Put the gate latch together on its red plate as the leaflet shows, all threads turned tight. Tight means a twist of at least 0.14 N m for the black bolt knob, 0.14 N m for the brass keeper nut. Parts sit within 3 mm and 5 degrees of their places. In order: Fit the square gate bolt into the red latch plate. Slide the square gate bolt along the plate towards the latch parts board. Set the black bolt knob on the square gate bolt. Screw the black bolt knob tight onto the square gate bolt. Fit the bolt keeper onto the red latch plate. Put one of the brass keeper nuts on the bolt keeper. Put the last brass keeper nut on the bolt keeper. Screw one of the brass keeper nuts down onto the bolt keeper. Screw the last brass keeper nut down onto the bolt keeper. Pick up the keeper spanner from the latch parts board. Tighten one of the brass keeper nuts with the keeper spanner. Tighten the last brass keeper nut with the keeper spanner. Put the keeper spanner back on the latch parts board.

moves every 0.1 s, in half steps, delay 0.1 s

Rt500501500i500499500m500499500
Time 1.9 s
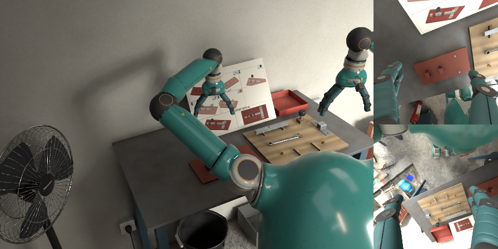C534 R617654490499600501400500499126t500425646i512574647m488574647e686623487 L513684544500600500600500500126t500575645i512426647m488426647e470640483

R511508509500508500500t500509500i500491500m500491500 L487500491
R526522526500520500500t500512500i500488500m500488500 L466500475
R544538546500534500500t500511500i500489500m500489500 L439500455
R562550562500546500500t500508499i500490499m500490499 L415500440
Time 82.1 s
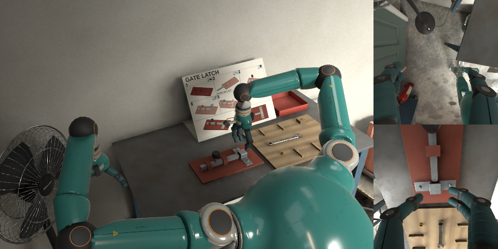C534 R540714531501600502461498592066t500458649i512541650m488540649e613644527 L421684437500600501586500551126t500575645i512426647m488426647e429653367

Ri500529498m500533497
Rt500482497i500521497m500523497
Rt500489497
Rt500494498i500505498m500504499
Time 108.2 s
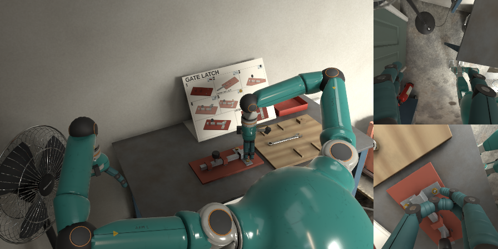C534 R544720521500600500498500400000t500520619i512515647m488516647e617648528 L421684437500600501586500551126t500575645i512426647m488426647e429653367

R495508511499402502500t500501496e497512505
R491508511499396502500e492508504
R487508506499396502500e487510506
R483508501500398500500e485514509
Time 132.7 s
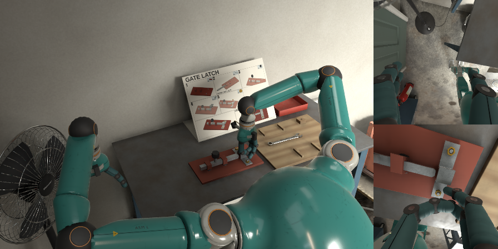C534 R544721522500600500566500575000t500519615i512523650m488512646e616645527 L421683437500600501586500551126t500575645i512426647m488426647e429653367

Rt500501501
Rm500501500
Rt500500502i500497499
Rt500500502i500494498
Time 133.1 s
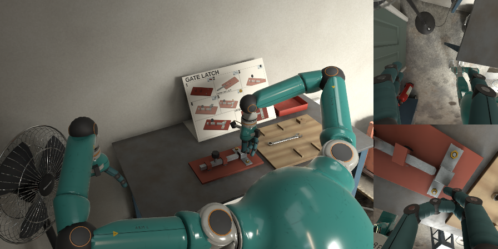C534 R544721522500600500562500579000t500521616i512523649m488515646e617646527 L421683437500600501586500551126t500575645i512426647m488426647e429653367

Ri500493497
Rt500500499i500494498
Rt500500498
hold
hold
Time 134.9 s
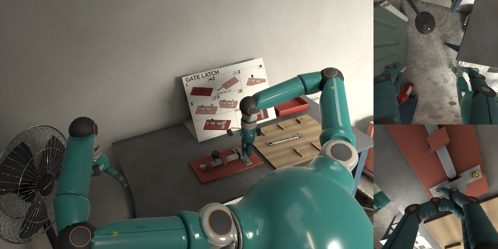C534 R544723520500600500492500600000t500521619i512516647m488515647e616647527 L421684437500600501586500551126t500575645i512426647m488426647e429653367

R514506497499386502500e516514501
R514508500498386499500e513512502
R510504507500388500500t500501497e512510500
R507506512499396502500t500501496e509512501
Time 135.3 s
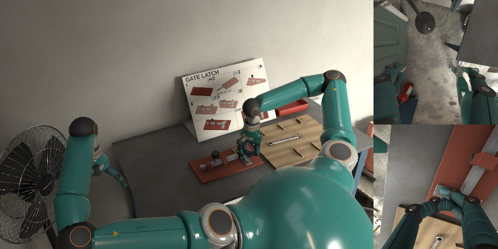C534 R547724519500600500414500552000t500520618i512516647m488515647e620650528 L421684437500600501586500551126t500575645i512426647m488426647e429653367

R504516508500432500500
R501524503500482500500
R497520493498544499500
R496512488499592497500
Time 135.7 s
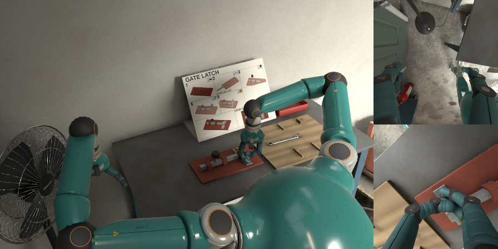C534 R547726521499600500402499519000t500520615i512514646m488514646e620652528 L421683437500600501586500551126t500575645i512426647m488426647e429653367

R494512487499614497500t500501500m500502502e484494502
R492512487499618497500i500504502m500503503e483488501
R491510489499618497500t500500501i500506503m500503504e480490501
R488510492498618499500t500500502i500508504e480494501
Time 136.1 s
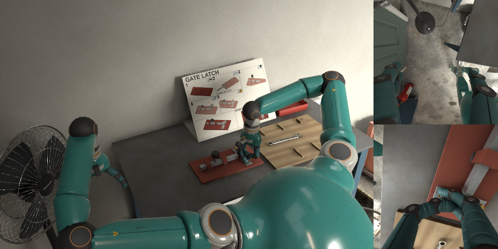C534 R545726518500600501447499585000t500521616i512513646m488514646e617650528 L421684437500600501586500551126t500575645i512426647m488426647e429653367

R486512496498618499500i500508504m500504504e480492501
R487512498498612499500e480494501
R492502502498572499500
R499492504
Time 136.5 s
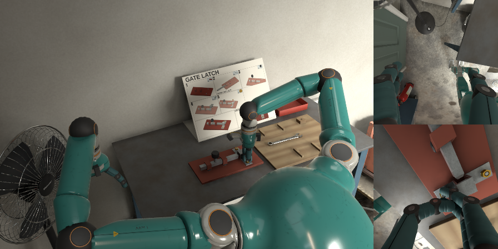C534 R543726517500600501517499598000t500521617i512516648m488515648e614648528 L421684437500600501586500551126t500575645i512426647m488426647e429653367

R505482518t500500503i500497497m500498497
R510476528500502500500t500501500i500494496m500499497
R507482522t500500499m500497496
Rt500500499i500498499m500499499
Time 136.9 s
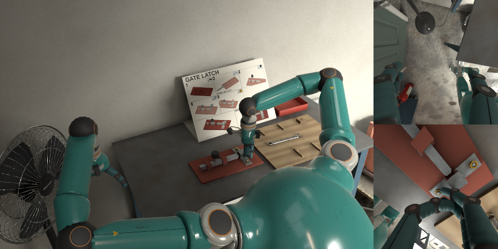C534 R544722521500600500529500596000t500521618i512515646m488516647e617647527 L421683437500600501586500551126t500575645i512426647m488426647e429653367

hold
Rt500500501
hold
hold
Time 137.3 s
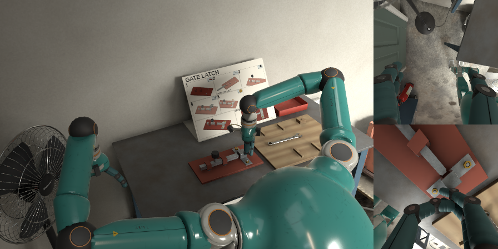C534 R544722522500600500529500596000t500520618i512515646m488516647e617647527 L421683437500600501586500551126t500575645i512426647m488426647e429653367

R499502497499454502500t500501498
R500502493499406502500e499506502
R503502492500388500500
R504502493500386500500t500500499
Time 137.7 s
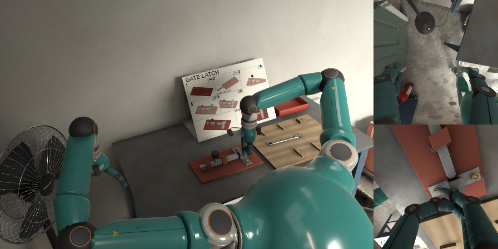C534 R544722521500600500475500597000t500520617i512515646m488516647e617648528 L421683437500600501586500551126t500575645i512426647m488426647e429653367

R509504497499386502500
R510502499499384502500e512510500
R513502502498384499500t500500501e514506500
R513502506500386500500e513508499
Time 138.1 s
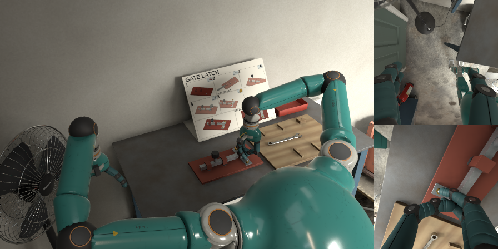C534 R546723520500600500411500545000t500520617i512515646m488515647e619651528 L421683437500600501586500551126t500575645i512426647m488426647e429653367

R508504510499386502500t500500502e507510500
R501502513499386502500
R497502515500384500500t500501499
R496504514500386500500t500501497
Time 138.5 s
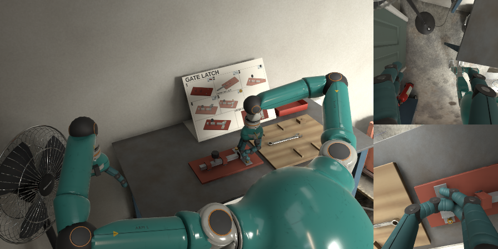C534 R547723523500600500407500463000t500520618i512515646m488516647e621654529 L421683437500600501586500551126t500575645i512426647m488426647e429653367

R490502512500384500500e491510506
R489502509500384500500t500500499e488502504
R488504507500386500500
R488504504497386501500
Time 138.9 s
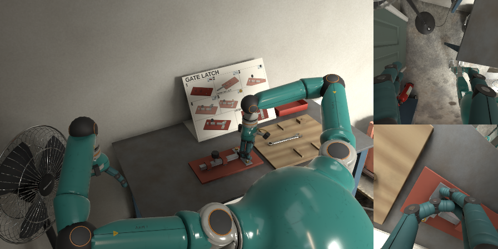C534 R545724525500600500468500405000t500520617i512515646m488515647e619655530 L421684437500600501586500551126t500575645i512426647m488426647e429653367

R486502500497386501500t500501501
R484502499499386502500e485504505
R486502496502386501500t500500502
R488504492502394501500
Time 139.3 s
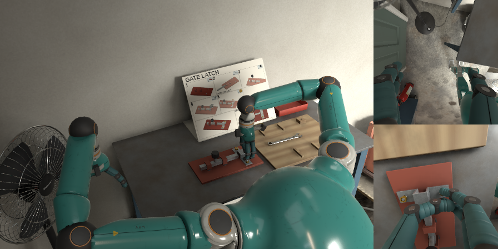C534 R542724525500600500549500413000t500520618i512515646m488516647e616657531 L421683437500600501586500551126t500575645i512426647m488426647e429653367

R493514496500432500500t500500498
R500522500500484500500
R505516503500546500500m500499500
R512510508500594500500i500500501e508492496
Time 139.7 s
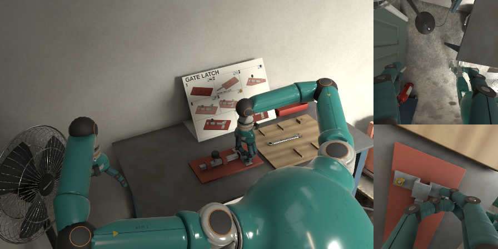C534 R541726524500600500562500422000t500520617i512514646m488515646e615660532 L421683437500600501586500551126t500575645i512426647m488426647e429653367

R514508507500616500500i500501502m500499501e513490494
R517508504501620498500t500501500i500503503e515494495
R516508501501620498500i500504504m500499502e512496496
R517508497501620498500t500501501i500506504m500500502e513490494
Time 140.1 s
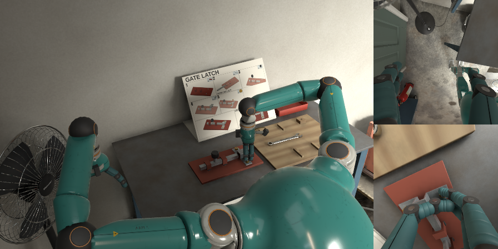C534 R544726525500600500493500400000t500520617i512513646m488515647e617658531 L421683437500600501586500551126t500575645i512426647m488426647e429653367

R516510494501624498500t500501501i500507503e511492495
R514510490501622498500e508492496
R510510488501622498500
R507510486499622497500
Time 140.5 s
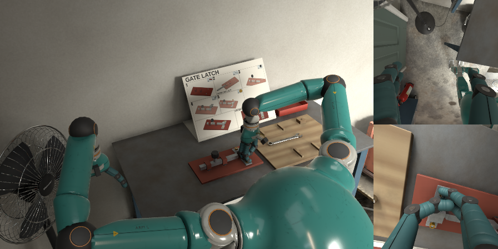C534 R546726524499600500419500442000t500520619i512513647m488515648e620655529 L421684437500600501586500551126t500575645i512426647m488426647e429653367

R504510486499624497500t500501497i500502499m500499498
R500510486499622497500i500505499m500497497e494488498
R496510488501622498500t500501498i500508499m500494496
R494508487501622498500i500513501m500490495
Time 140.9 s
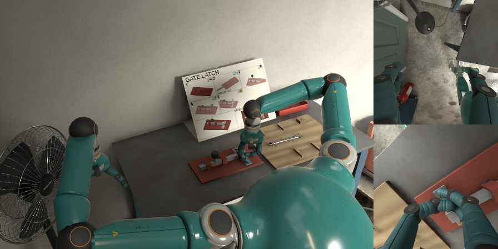C534 R546727520499600500407499536000t500520617i512513645m488518647e620653529 L420684437500600501586500551126t500575645i512426647m488426647e429653367

R493506488499624497500i500509502m500487494
R493508493497624498500t500500501i500500501m500483493e487490501
R493508496496626499500t500500502i500495501m500480493e484488499
R495510497495624497500t500500501i500494500e483492501
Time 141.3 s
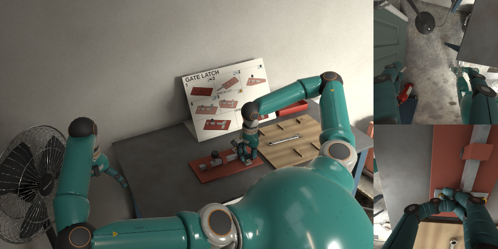C534 R543726518499600502469497595000t500520617i512517646m488519647e616651529 L420684437500600501586500551126t500575645i512426647m488426647e429653367

R494510498494624498500t500500498i500495501e483494501
R487506498496622499500t500500496m500481493e483492501
R486506503497624498500t500501496i500500503m500484495e483492501
R488506504498616499500i500506504m500485496e486492500
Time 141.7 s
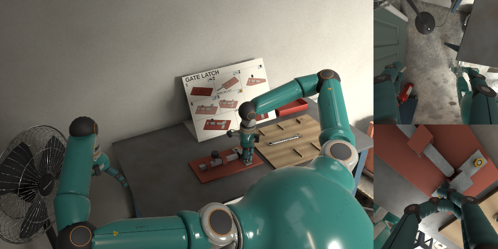C534 R542727519500600501545499590000t500519617i512509645m488514646e614649529 L421683437500600501586500551126t500575645i512426647m488426647e429653367

R490496501499574502500i500512505m500485496
R496484499499520502500t500502498i500517505
R509476508499458502500i500515502m500488495
R521474519499418502500t500502499i500502498m500502500
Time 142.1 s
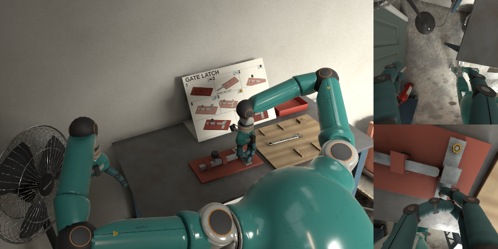C534 R541723520500600500568500573000t500519617i512523650m488507645e614648528 L420684437500600501586500551126t500575645i512426647m488426647e429653367

R519484515497438501500t500502500i500493497m500505501
R507494507500476500500i500487495m500506502
R501500503i500488496m500504501
Rt500501498i500495498
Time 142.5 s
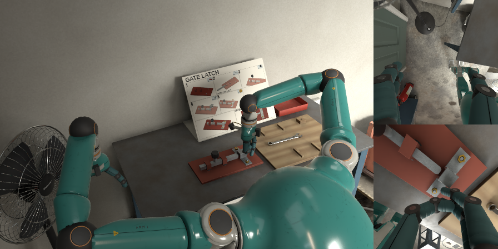C534 R544721522500600500545500589000t500520617i512514646m488514647e617649528 L420684437500600501586500551126t500575645i512426647m488426647e429653367

R500500500500492500500t500501497i500500501
R498504496500454500500i500502501e497500501
R497506491500412500500
R500506488500392500500
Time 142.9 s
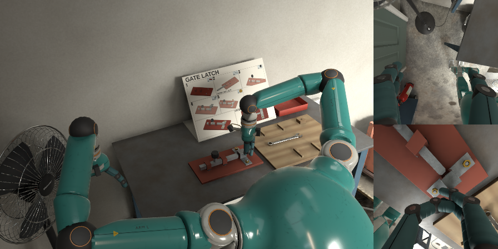C534 R544722522500600500523500597000t500520615i512515647m488515647e617649528 L421684437500600501586500551126t500575645i512426647m488426647e429653367

R506506487497388501500t500500499e503508502
R511508491497390501500t500500501e509508501
R513506494499388502500e514510500
R513508502499388502500e514512500
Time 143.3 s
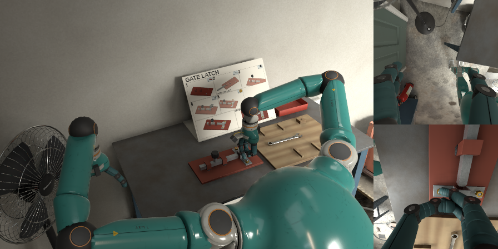C534 R545723519500600500444500583000t500520615i512515647m488515647e618651528 L421683437500600501586500551126t500575645i512426647m488426647e429653367

R509508508500396500500t500500501
R504514508500432500500t500500502
R502522501500482500500
R496518495500544500500t500500503
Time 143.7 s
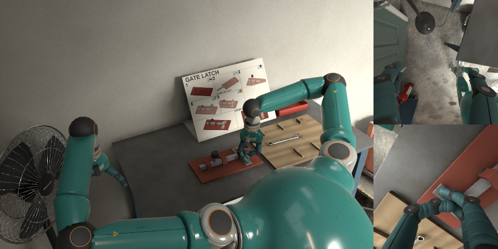C534 R547726521500600500407500537000t500521616i512514646m488515647e620653529 L421683437500600501586500551126t500575645i512426647m488426647e429653367

R495512489499592497500i500501502
R493510488499614497500t500499504i500503504e483490501
R488508492501618498500t500499504i500504504e481484500
R487508494501618498500i500508504m500497499
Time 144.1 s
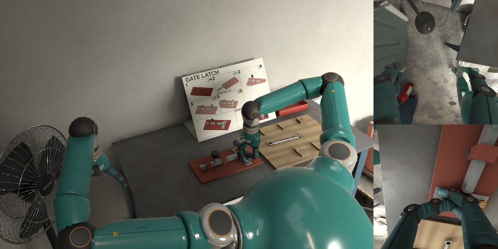C534 R545726519500600500448499585000t500520619i512512646m488517647e618653529 L420684437500600501586500551126t500575645i512426647m488426647e429653367

R487508498498618499500t500501500i500510504m500494499
R486506500498620499500i500507501m500492498
R487504501498612499500t500500498i500506500m500489497e481492500
R492496502500570500500t500501495i500506498m500486496e491486496
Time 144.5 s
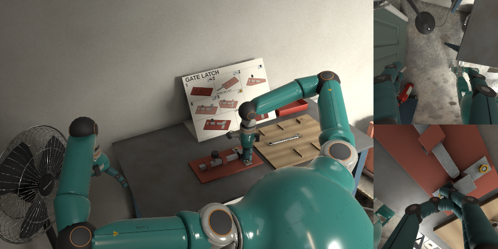C534 R542727518500600500540500592000t500520620i512516648m488517647e614650529 L421684437500600501586500551126t500575645i512426647m488426647e429653367

R498484503500528500500i500504497m500485495
R505474515t500501496i500495499m500499500
R512472525t500501497i500494500
R514484519i500495500
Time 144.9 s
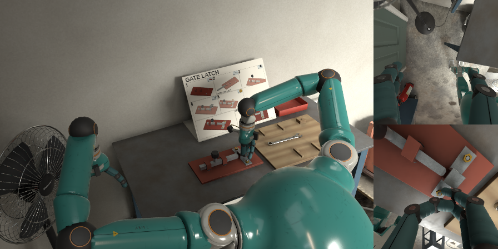C534 R543722521500600500550500586000t500520617i512516646m488513646e616649528 L420684437500600501586500551126t500575645i512426647m488426647e429653367

Ri500498500
Rt500501499
Rt500501500
hold
